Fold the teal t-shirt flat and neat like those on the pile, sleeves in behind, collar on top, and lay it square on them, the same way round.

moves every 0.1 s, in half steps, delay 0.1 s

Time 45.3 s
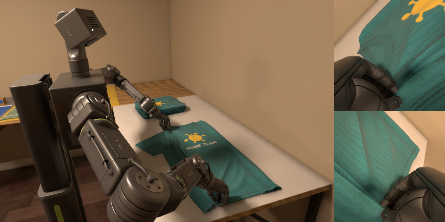C522 R534647397500600500595500531000t511537601i517548605m503549605r489543603l477544592e480576326 L488647542500600500405500469001t517464602i521450606m504451606r490457602l476456592e411564567

Rt505521489
Rm501489495
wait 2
R502498496 L500496502
R506490497 L504488502
R510480497 L508480505
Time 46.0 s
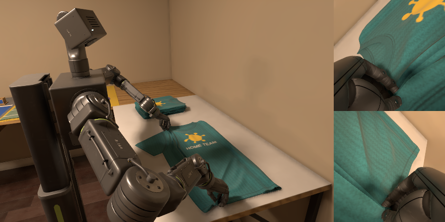C522 R534647397500600500595500531000t510537601i515548605m503549606r489542603l477543592e480576326 L488647542500600500405500469001t517464602i521450606m504451606r490458602l476456592e411564567

R512472499 L511472507
R514466499m500489495 L511466509
R516464500 L513464509
R518462502 L515462510
R522460502 L519460508
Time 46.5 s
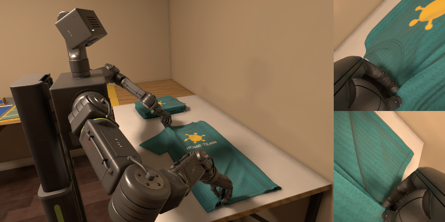C522 R537642397500600500595500530000t509537602i515548605m503549606r489542603l477543592e480574326 L491642543500600500405500469001t517464602i521450606m504451606r490458602l476456592e410562567

R524458504 L521458508
R525458507 L525458509500500498500
R525456509 L527456509
R527456509500498498500 L529456511500500496500
R531454509 L531454511
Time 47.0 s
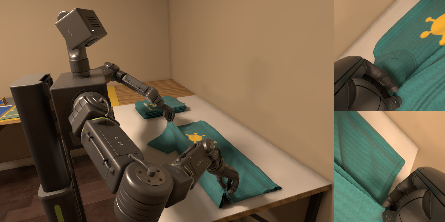C522 R542634398500600500595500530000t509537602i515548605m502549606r489542603l477543592e482573327 L496634545500600500405500469001t517464602i521450606m504451606r490458602l476456592e410560567

R533454510 L533454512
R535454512500500496500 L533452512500500498500
R537452512 L535452512
R537452512 L537452512500500496500e523478496
R537452512 L537452512
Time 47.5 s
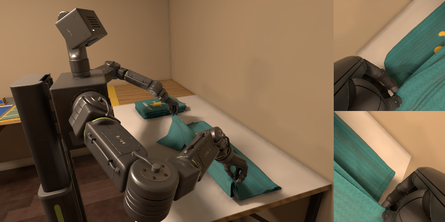C522 R550624401502600500595498531000t509537602i515548605m502549606r489542603l477543592e485572329 L503624548502600500405502469001t517464602i521450606m504451606r490458602l476456592e413557567

R537452512502500496500 L537452512
R537452512 L535452512502500498500
R535452510 L535454512502500496500
R535454510500500496500 L535452512
R535454510 L535454512500500496500
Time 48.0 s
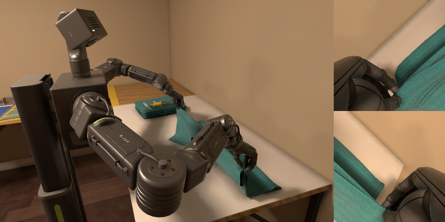C522 R558615403503600501595497531000t509537602i515548605m502549606r489542603l477543592e489572333 L511615550504600501405504469001t517464602i521450606m504451606r490458602l476456592e417553566

R533456512500500496500 L533456512
R533456512e524490521 L533458510500500496500
R531458511502500496500 L531458509
R531460509 L529460509502500496500
R529464507500500496500 L527462509
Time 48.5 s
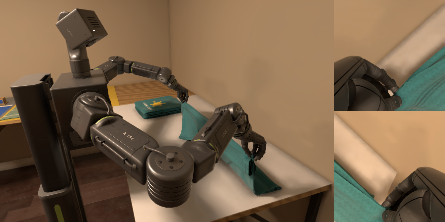C522 R565606406505600502595495531000t509537602i515548605m502549606r489542603l477543592e494571337 L519606552506600501405506469001t517464602i521450606m504451606r490458602l476456592e421550565

R527466507 L527464509
R525468507500500496500 L525466509500500496500
R523470508 L523470508
R521470508 L521472508
R519474506 L519474506
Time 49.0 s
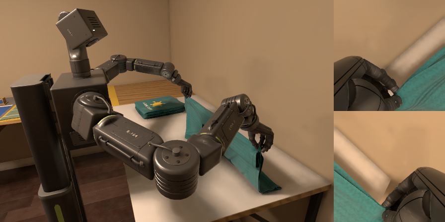C522 R571600407507600502595493531000t509537601i515548605m502549606r489542603l477543592e498570341 L524600554507600502405508469001t517464602i521450606m504451606r490458602l476456592e425548564

R518476504500500498500 L517476506
L510484503502500498500
R504492500
hold
hold
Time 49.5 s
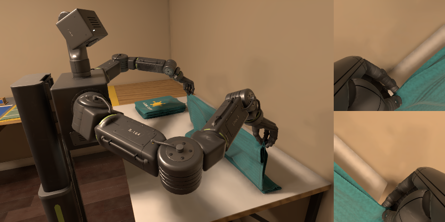C522 R574597408508600502595492531000t509537601i515548605m502549606r489542603l477543592e500569343 L527596555508600503405509469001t517464602i521450606m504451606r490458602l476456592e427547563

hold
R498498500
hold
L498498500
hold
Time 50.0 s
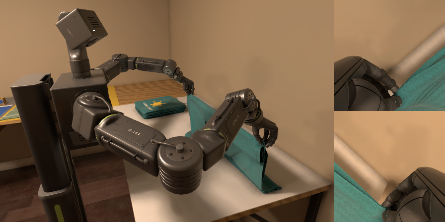C522 R574596408508600502595492531000t509537601i515548605m502549606r489542603l477543592e500569343 L527596555508600503405509469001t517464602i521450606m504451606r490458602l476456592e427547563

hold
hold
hold
hold
hold
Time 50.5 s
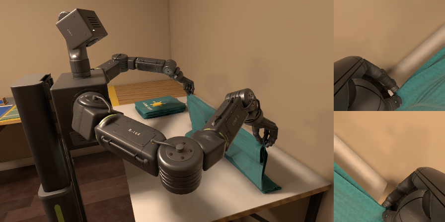C522 R574596408508600502595492531000t509537601i515548605m502549606r489542603l477543592e500569343 L527596555508600503405509469001t517464602i521450606m504451606r490458602l476456592e427547563

hold
hold
hold
hold
hold
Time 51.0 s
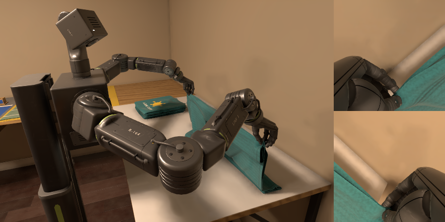C522 R574596408508600502595492531000t509537601i515548605m502549606r489542603l477543592e500569343 L527596555508600503405509469001t517464602i521450606m504451606r490458602l476456592e427547563

R490500497 L490500497
R485500494 L485502494
R477502492 L477504494
R473504489502502498500 L475504491e483500504
R471506489 L473506491e481496504
R471506491 L473508491e481498504
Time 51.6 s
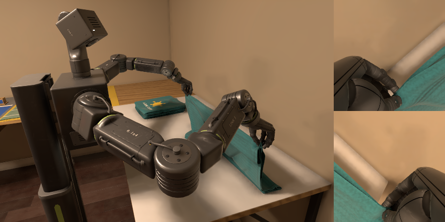C522 R571597407508600503595491531000t509537601i515548605m502549606r489542603l477543592e498569341 L524597554508600503405509469001t517464602i521450606m504451606r490458602l476456592e425547564

R473508491 L473510491
R473512491 L471514491
R471516491500500498500 L471516493500500498500
R469518491 L471518491
R469520489 L471522491
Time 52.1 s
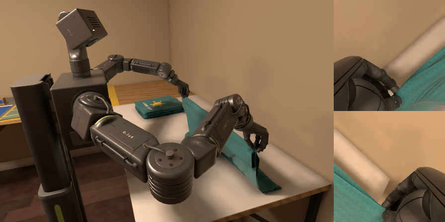C522 R565600406509600503595490530000t509537601i515548605m502549606r489542603l477543592e495569337 L519600553509600503405509469001t517464602i521450606m504451606r490458602l476456592e421548565

R471524489500500498500 L469526491500500498500
R471528489 L469530491
R471534491500500498500 L469532491500500498500
R469534491 L469534491500500498500
R469538491502500498500 L469536491500500496500
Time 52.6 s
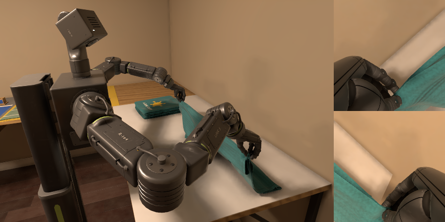C522 R560605404511599503595489530000t509537601i515548605m502549606r489542603l477543592e490570333 L514605551510599503405510469001t517464602i521450606m504451606r490458602l476456592e416551566

R469538491 L469538491
R469542489502500498500 L469542491
R469542491500498498500 L469542489500500498500
R469542489500500496500 L469542491
R467542490 L467540488500500496500
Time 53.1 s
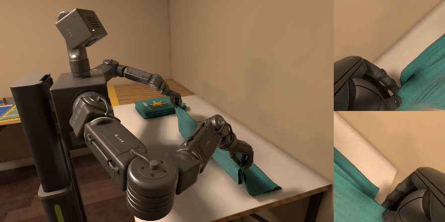C522 R554614402512599504594487530000t509537601i515548605m502549606r489542603l477543592e485570329 L507614549512599504406512469001t517464602i521450606m504451606r490458602l476456592e411555567

R467540488 L467540490
R467540488500500498500 L467540490
R469540489 L467540490502500498500
R469542491500500498500 L469542489
R469542491 L469542491
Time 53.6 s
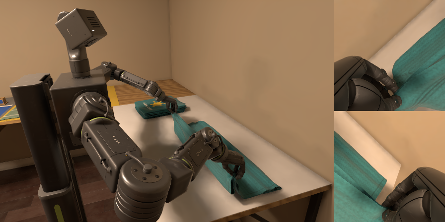C522 R548621400514599504594486530000t509537601i515548605m502549606r489542603l477543592e481571326 L502621547514599504406514469001t517464602i521449606m504451606r490458602l476456592e407558567

R469542491 L471540491500500498500
R469542489500498498500 L471540491
R471540489 L471540491500500498500
R471538491500500498500 L471540491500500498500
R473536491502500498500 L471538491
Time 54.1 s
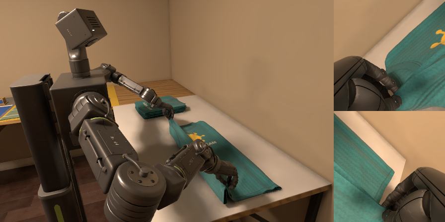C522 R542631398515599505594484530000t509537601i515548605m502549606r489542603l477543592e478571324 L496631545515599505406515469001t517463602i521449606m504451606r490458602l476456592e405561567

R473536491 L471536491500500498500
R473534491 L471532491
R471532491500500498500 L471530491500500498500
R471528491 L471528491
R471524491 L473526491
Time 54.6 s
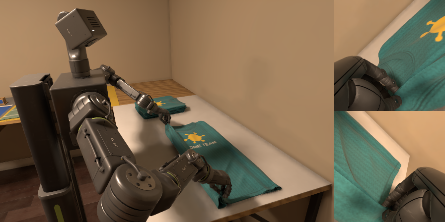C522 R537637397516599506594483530000t509537601i515548605m502549606r489542603l477543592e476572323 L491637543516599505406517469001t517463602i521449606m504451606r490458602l476456592e403563567

R471522491 L473522491
R471520491 L473520491
R471518491 L471518491
R473516491 L471516491
R475514491 L473514491
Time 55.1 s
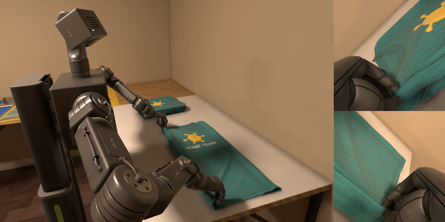C522 R532642395516598506594483530000t509537601i515548605m502549606r489542603l477543592e474572322 L485642542516599505406517469001t517463602i521450606m504451606r490458602l476456592e400565566

R475512491 L475512491
R477510492 L477512494
R477510492 L479510494
L484506496
hold
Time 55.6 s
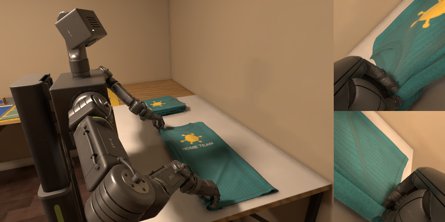C522 R527645393517598506594483530000t509537601i515548605m502549606r489542603l477543592e473571321 L480645540516599505406517469001t517463602i521450606m504451606r490458602l476456592e398565566

hold
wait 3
Rt506518491i502485494m501492496r500502500l499502500 Lt499482491i496515494m500507496r500498501l500498500
R498498500t504500500i502500499m501504499r500509501l497511502 Lt497500499i496502498m499495499r499489501l498489502
R498498500500500502500t503477503i502515500m501513499r499525501l499524501 L498498498500500502500t495522503i498486500m499486500r499474501l500478501
Rt502469503i501520500m501518500r500527500l501527500 Lt496530503i499483500m500482500r500473499l501476500
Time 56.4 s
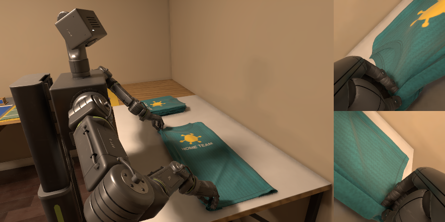C522 R526645393516599506594483530000t510537602i517549606m502549606r489544603l476546593e472571321 L480645540516599505406517469002t517464602i520449606m504450606r489455603l476453593e398565566

R498498502500500504500t501470502i501520500m501515501r501518499 L498498498500500504500t497528502i499480500l501484499
Rt500485500m500512500r501508498l501510498 L498498498t499514500m500489500l501489498
R496498502498500504500t500496500r500504499l501503499 L498498498
L498498496500500502500l501497499
Rt500501500l501501499
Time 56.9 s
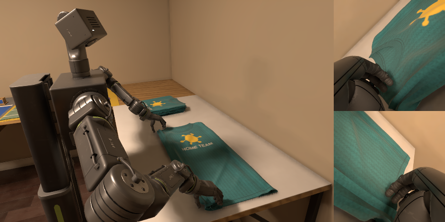C522 R526645393514599505594485530053t512506605i518571605m503571605r490570602l477572593e472571321 L480645539514599505406515469052t512493605i518428605m503429606r489428602l476427592e398565566

R498498502500500502500 L498498498500500504500
R498498502500500502500l499503499 L498498498
R498498502500500504500l500501500
L498498498500500502500
L498498498500500502500
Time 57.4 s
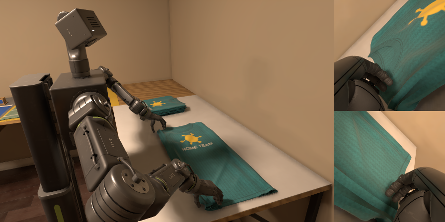C522 R526645394512599504594487530052t513507605i518572605m503572605r489572602l478571593e473571321 L480645539512599504406513469053t512493604i518428605m503428606r489428602l477426592e399565566

R498498500498500502500l499502499 L498498498500500504500
R498498502498500502500 L498498498
hold
R498498502500500502500l500501500
Rl500501500
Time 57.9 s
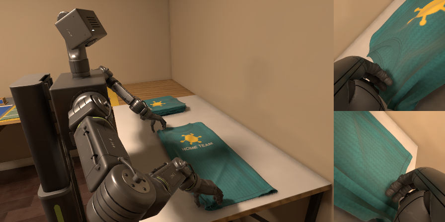C522 R526645394511599503595489530052t513507605i518572605m503572605r489572602l478570593e473571322 L480645539510599504406511469053t512493604i518428605m503428606r489428602l477426592e399565566

hold
Rl500502499
hold
R498492498 L498492500
R498482498500500502500l500501500 L500480500498500502500
R498466500l500501500 L500466500498500504500
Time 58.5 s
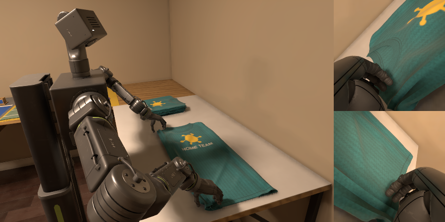C522 R526645394510599503595489530052t513507605i518572605m503572605r489572602l478570593e473571322 L480645539510599504406511469053t512493604i518428605m503428606r489428602l477426592e399565566

R498454500500500504500 L500454500498502504500
R500446500498500504500l499502499 L498446500497502506500
R500442500497500506500 L498442498
R500444500497498506500 L500444498497500506500
R500450500l500501500 L500450498
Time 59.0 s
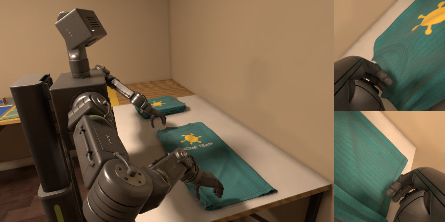C522 R526637394508600502595492530052t513507605i518572605m503572605r489572602l478570593e472567320 L480637539508600503405508470053t512493604i518428605m503428606r489428602l477426592e395563566

R498462500500500504500l500501500 L500462500498500504500
R498478498500500502500 L498476500
Rl500502499
R498496500
hold
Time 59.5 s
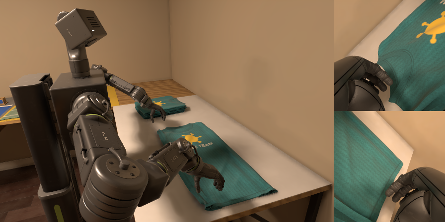C522 R526629394505600502595495531052t513507605i518572605m503572605r489572602l478570593e471564320 L480629539505600501405505469053t512493604i518428605m503428606r489428602l477426592e392562565

Rl500501500
R498500500t500502500i500497500m500497500r500497500l499504499 L498502500t500497500i500503500m500503500r500503500l500503500
R498506500t500504500i500495500m500495500r500495500l499502499 L498508500t500495500i500505500m500505500r500505500l500505500
R498516498500500502500t500504500m500495500l499501499 L498516498t500495500i500505500r500505500
R498526498t500501500i500499500m500499500l499499499 L498524498500500502500t501495500i500502500m500501499l500502500
R500532498500500504500t500508499i500496499m500498499l499499499 L498532496t501487499i500506500m500503499l500501500
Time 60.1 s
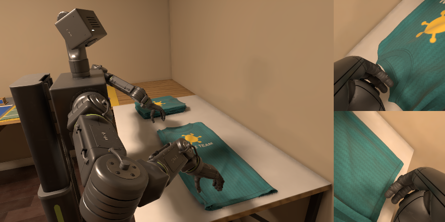C522 R526630394505600502595495531045t513510605i518568605m503568605r489568602l478569593e471564320 L480630539505600501405505469045t512490605i517432605m503432606r489432602l477431592e393562565

R500536498t500502500i500499500m500499500l499505498 L498536496500500504500t500499500i500501500m500501500
R500540500498500504500t500505500i500497500m500498500l499502498 L500540496
R498542500t500498500i500501500m500500501l499502498 L498542496500500504500
R498542498498500504500 L498544496500500504500
R498540498t500498500i500501500 L498542498
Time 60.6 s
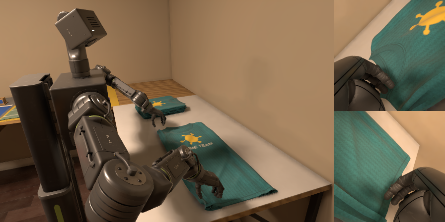C522 R526638394502600501595498531039t513514605i518565605m503566605r489567602l477568593e473568321 L480638538503600501405503470040t512486604i518434605m503434605r489433602l477432592e397563566

R498540498500500504500 L498538498500500504500
R498534500 L498534498
R498528500 L498528496e522502502
R498518500 L498518498
hold
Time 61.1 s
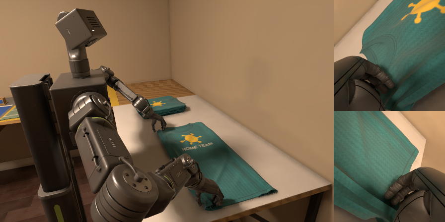C522 R526645393500600500595500531041t513512604i518566605m503567606r489567602l477569592e474572322 L480645537500600500405500470041t512487604i518434605m503434605r489433602l477432592e401565566

L498502500
hold
Rm500500499
hold
Rt500505500i500495500m500495500r500495500l500495500 Lt500495500i500505500m500505500r500505500l500504500
R498500500 L498500500
R498502500t500505500i500495500m500495500r500495500l500495500 L498502500i500505500m500505500r500505500l500504500
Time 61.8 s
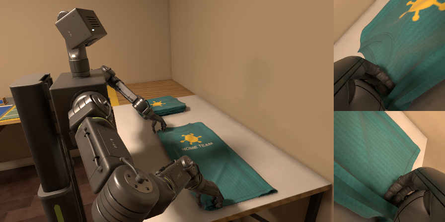C522 R526647393500600500595500531037t513514605i518564605m503564605r489565602l477566592e474572323 L480647537500600500405500470036t512485605i517436605m503436605r489435602l477434592e403565566

Rt500504500i500495500m500495500r500494500l500495500 Lt500496500i500505500m500505500r500505500l500504500
Rt500504500i500495500m500495500r500494500l500495500 Lt500496500i500505500m500505500r500505500l500504500
Rt500504500i500495500m500495500r500494500l500495500 Lt500496500i500505500m500505500r500505500l500504500
Rt500504500i500495500m500495500r500494500l500495500 Lt500496500i500505500m500505500r500505500l500505500
Rt500505500i500495500m500495500r500494500l500495500 Lt500495500i500505500m500506500r500505500l500505500
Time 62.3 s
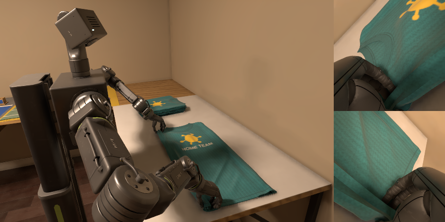C522 R526647394500600500595500531024t513520605i518557605m503557605r489556602l477558592e474572323 L480647537500600500405500470023t513479605i517443605m503444606r489443602l477440592e403565566

Rt500505500i500495500m500495500r500494500l500495500 Lt500495500i500505500m500506500r500505500l500505500
Rt500505500i500495500m500495500r500494500l500495500 Lt500495500i500505500m500506500r500505500l500505500
Rt500505500i500495500m500495500r500494500l500495500 Lt500495500i500506500m500506500r500505500l500506500
Rt500505500i500494500m500495500r500494499l500495500 Lt500495500i500506500m500506500r500505500l500505500
Rt499506500i500494500m500494500r500494499l501494500 Lt500495500i500506500m500507499r500505500l500506500
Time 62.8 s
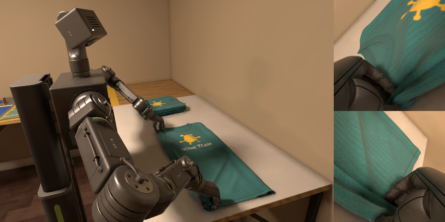C522 R526647394500600500595500531011t513526605i518550606m503550606r489547603l476551592e474572323 L480647537500600500405500470009t513473605i518451606m503451606r489451602l477448592e403565566

Rt499506500i500493500m500494500r500494500l501494500 Lt500494500i500507500m500507499r500505500l500506500
Rt499507499i500492499m500494499r500495500l500494500 Lt500493499i500507499m500507499r500505500l500506500
Rt500509499i499491498m500493499r500495500l500494500 Lt500494499i500508498m500508499r500505500l501506500
Rt500505499m500492499 Lt501489497i500506498m500505498r500506500l501506500
Ri499496499 Lt502476491i499512495m501508495
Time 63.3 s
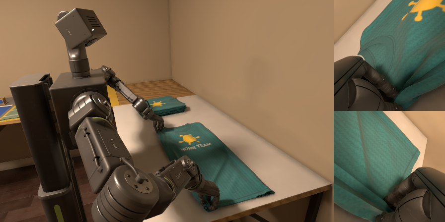C522 R526647394500600500595500531003t513529606i518545606m503545607r489539602l476542592e474572323 L480647537500600500405500470004t512473606i518456606m503457607r489458602l477457592e403565566

Rt501518494i499489496m501494497 Lt504464484i498517492m502511494
Rt502531488i498484493m501492495 Lt505461481i497518491m502511494
Rt504538481i497479490m502490493 Lm500511494
hold
Rt503537481
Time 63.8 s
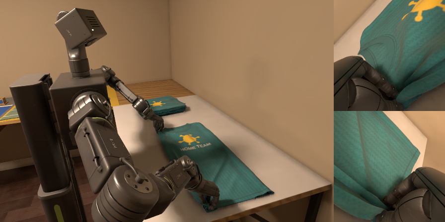C522 R526647393500600500595500531001t514530606i519544606m503543606r489538602l477540592e474572323 L479647537500600500405500470002t514471606i518456606m507456607r489462602l477460592e403565566

Li497520490
hold
Rt503536481
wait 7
R502494498 L502494502
R506486499 L504486504
R510478499 L507476507500498500500
R512472499 L509470507
